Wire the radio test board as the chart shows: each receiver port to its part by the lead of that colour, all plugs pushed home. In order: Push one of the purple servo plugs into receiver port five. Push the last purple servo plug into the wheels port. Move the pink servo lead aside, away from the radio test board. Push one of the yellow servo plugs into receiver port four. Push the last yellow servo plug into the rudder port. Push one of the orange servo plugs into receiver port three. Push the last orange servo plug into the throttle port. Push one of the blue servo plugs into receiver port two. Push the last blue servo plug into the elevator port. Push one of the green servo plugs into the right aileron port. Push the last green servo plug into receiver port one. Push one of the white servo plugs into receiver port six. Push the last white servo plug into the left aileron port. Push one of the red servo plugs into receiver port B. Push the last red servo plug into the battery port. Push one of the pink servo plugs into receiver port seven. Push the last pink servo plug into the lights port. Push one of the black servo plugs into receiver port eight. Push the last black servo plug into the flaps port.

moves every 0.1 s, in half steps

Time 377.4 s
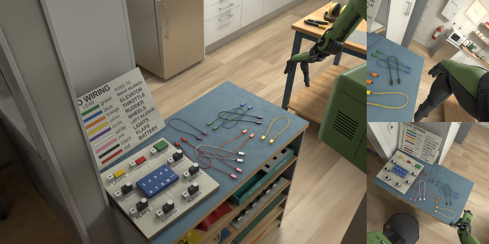C541 R610704545500600500449500586096t515488623i521606624m504606625r487607622e650590509

hold
Rm500498500
Ri498500500m500481499r500489501
Ri496500500m500456485r500458494
Ri495500500m502445462r502437467
Rm502459456r503449447
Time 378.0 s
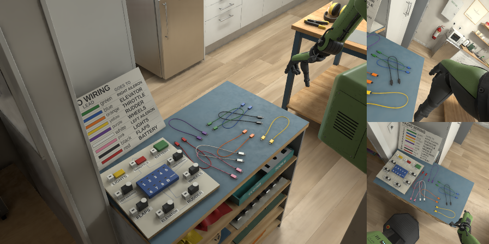C541 R610704545500600500449500586076t515488623i517605624m505553599r488551603e650590509

Ri498500500m502482469r502477457
Rr501496479
Rm500499494r500499493
Rm500500495r500500495
B500500503
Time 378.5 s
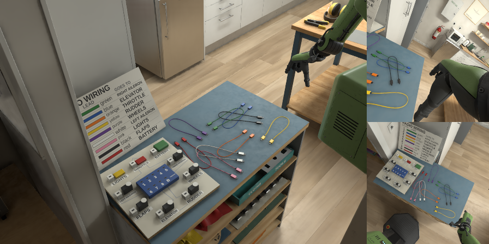C541 R610704545500600500449500586072t515488623i516605624m506544575r490540567e650590509

Rr500501498 B500500509
B500500519
R498500500 B500500530
R496500499 B500500540
B500500549
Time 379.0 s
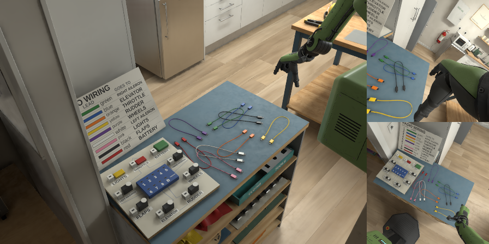C541 R599704544500600500442500582072t515488623i516605624m506544574r490540566e641590511

B500500556
R498500500 B500500563
B500500570
B500500576
B500500580
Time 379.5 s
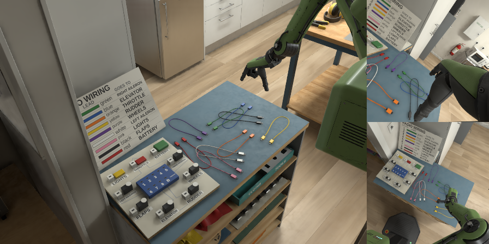C541 R560704536500600500423500564072t515488623i516605624m506544574r490540566e614590514

B500500583
R500498498 B500500585
B500500586
B500500586
B500500584
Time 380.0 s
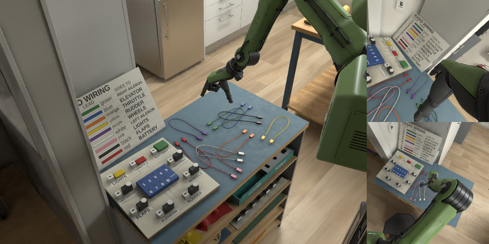C541 R524704516500600500409500541072t515488623i516605624m506544574r490540566e578590509

B500500581
B500500578
B500500573
B500500566
B500500559
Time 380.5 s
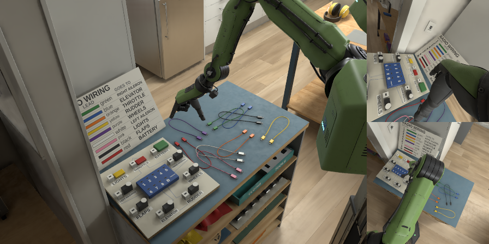C541 R493704485500600500401500513072t515488623i516605624m506544574r490540566e549590495

B500500552
B500500543
B500500533
R502500502 B500500524
B500500514
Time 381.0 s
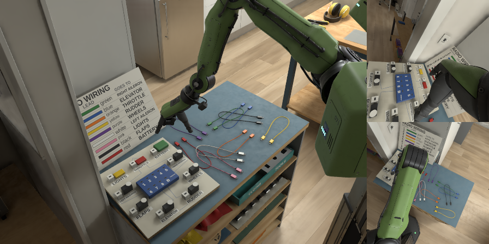C541 R483704469500600500400500500072t515488623i516605624m506544574r490540566e535590485

R503500504
hold
hold
hold
hold
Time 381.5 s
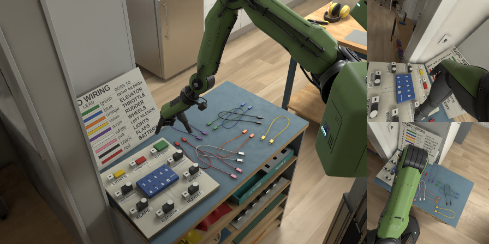C541 R483704469500600500400500500072t515488623i516605624m506544574r490540566e535590485

R509498527497494496500t500502501i500498501
R519500553493486493500t500510501i500490501
R526500572486478492500t500512501i500488501
R529502576485472495500t500513501i500488500
R526502572485468497500i500488490
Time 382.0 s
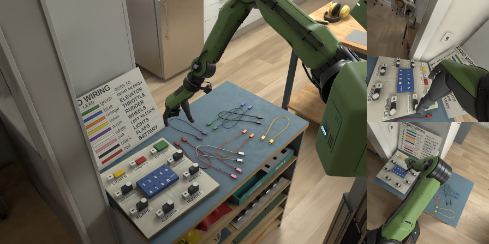C541 R488704481505600492401504486054t515499626i516593625m506544574r490540566e550596503

R523500567488464500500t500504499i500486484
R520500563492464502500t500501497i501489484
R523500565494464503500t500505493i501491491
R526500568499462504500t500510486i501490497
R526500572501462506500t500511484i501488500
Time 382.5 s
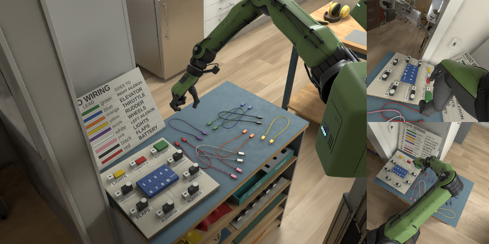C541 R495704500506599488413499451030t516512615i517571608m506544574r490540566e564607514

R526500572505462505500t501510488i501493500
R526498572507464505500t501509494i501495500
R527498574509468504500t501510498i500497500
R529500574509474502500t501510499
R525500564508482500500t501507500i500499500
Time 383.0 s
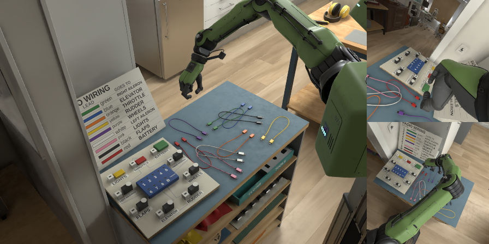C541 R502704520504600495429499429012t517527606i518564608m506543574r490540566e566612516

R518500550506490501500t500500499i501494498m500500499r500500499
R509500527t500499500i500499500m500500501r501500500
Rt500502500m500500501r500500501
Rm500500501r500500501
Rt501504498i501496497m500500499r500500499
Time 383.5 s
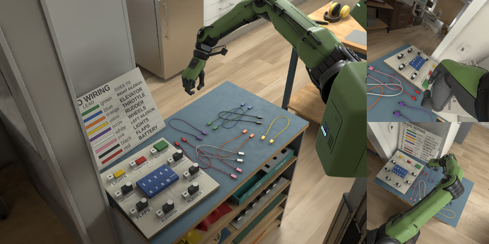C541 R504704525504600497431501427008t517530606i518563608m506543574r490540566e566613516

Rt500501500i500501500m500501500r500500499
Ri500501500m500501500
R500502500m500500501r500500501
R500508500e498508498
R500520498e498520498
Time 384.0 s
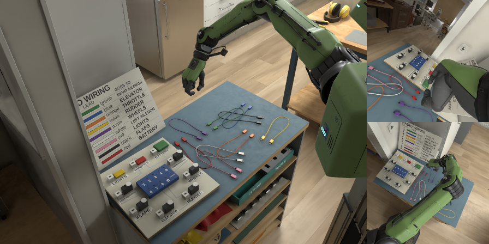C541 R504705525504600498431501427008t517530606i518563608m506544575r490540566e566614516

R498532500e498532498
R498540500e498542500
R498550500e500546500
R500558500e500548500
R500556500e500548500
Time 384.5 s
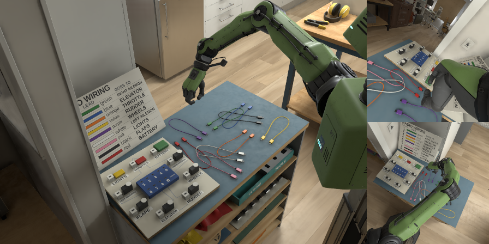C541 R504716525504600498431501428008t517530606i518563608m506543575r490540566e566625516

R498552500e500548500
R498548500e500546500
R498550500e500546500
R498550500e500546500
R498548500e498546500
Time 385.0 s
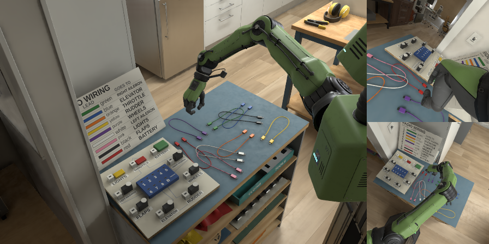C541 R504730525504600499431501428008t517530606i518563608m506543575r490540566e566637516

R498546500e498546500
R498550500e498546500
R498550500e500546500
R498550500e500546500
R498548500e500546500
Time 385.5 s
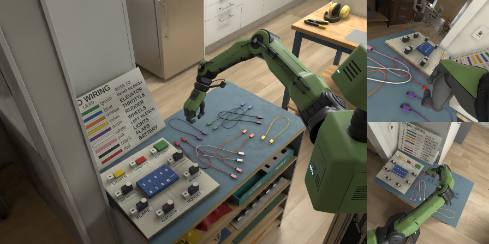C541 R504741525504600498431501428008t517530606i518563608m506543575r490540566e566650516

R498548500e498546500
R498548500e498546500
R498548500e498546500
R498546500e498546500
R498540500e498544498
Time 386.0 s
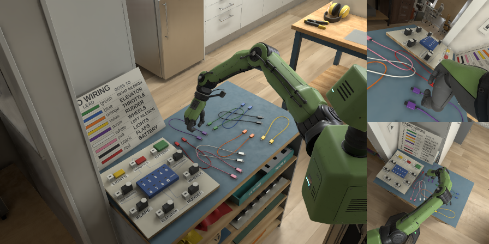C541 R504755525504600498431501428008t517530606i518563608m506543575r490540566e566662516

R498532500e498538498
R498520500e498524498
hold
hold
R502500498
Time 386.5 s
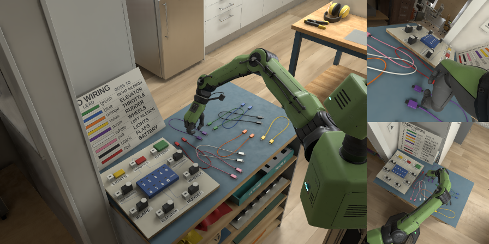C541 R504758525504600498431501427008t517530606i518563608m506543575r490540566e566668516

hold
hold
R502502500
R504504497502498500500
R503508495502496500500
R505508495502494500500
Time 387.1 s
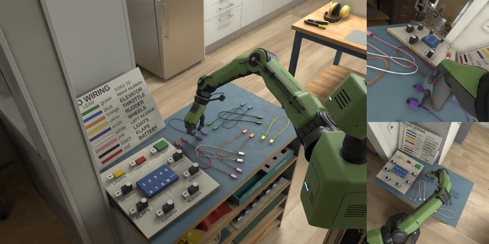C541 R504759524504600498432501426008t517530606i518563608m506543575r490540566e566668516

R505508495502494500500
R505510495502494502500
R505510493502494502500
R505510495502494500500
R505508495502494500500
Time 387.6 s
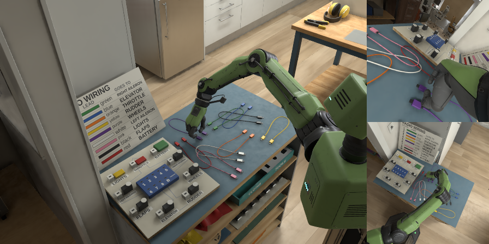C541 R506761523503600500436502423008t517530606i518563608m506543575r490540566e565668516

R503508495502496500500
R504510497502498502500
R502510498504498501500
R502510498504500501500
R500510498
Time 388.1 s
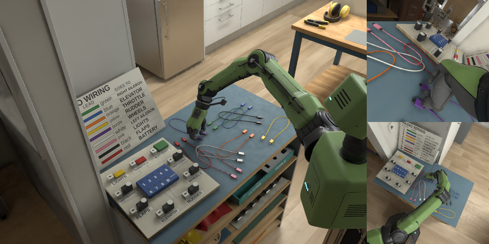C541 R506764523503600502438504421008t517530606i518563608m506543575r490540566e565668516

R500512500504502499500
R500510500504502501500
R500510500504502501500
R500508500
R500506500502500500500
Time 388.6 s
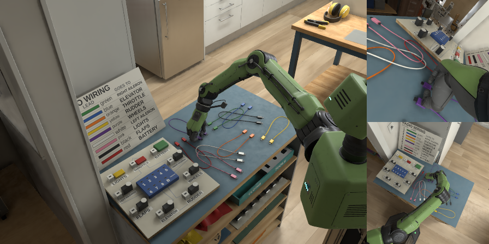C541 R506767523503600506437506423008t517530606i518563608m506543575r490540566e565669516

hold
R500500500
hold
hold
Rt501500500
hold
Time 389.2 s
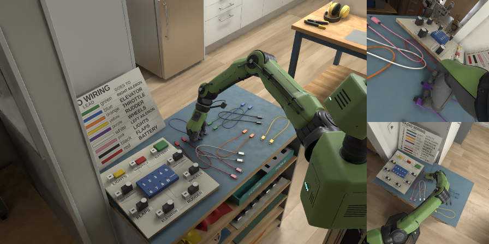C541 R506767523503600506437507423008t518531606i518563607m506543575r490540566e564669516

hold
Rt500501500
R502500498t500505500i500495500
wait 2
Rt500499500i500499500
Rt500500499i500498499m500500499r500500499
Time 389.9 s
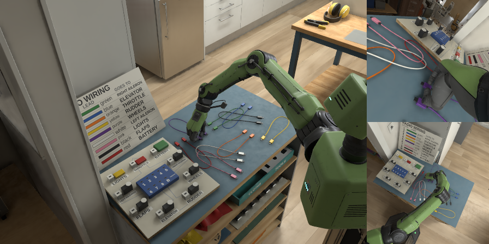C541 R506767523503600506437506422003t518534607i518560608m506543575r490540566e564669516

Rt500502498i501496498m500500497r500500497
R500496500498500500500
R500490500496498499500t500504498i501496498m500500497r500500497
R500482500494498499500t500504499m500500497r500500497
R498474500492498500500m500500497r500500497
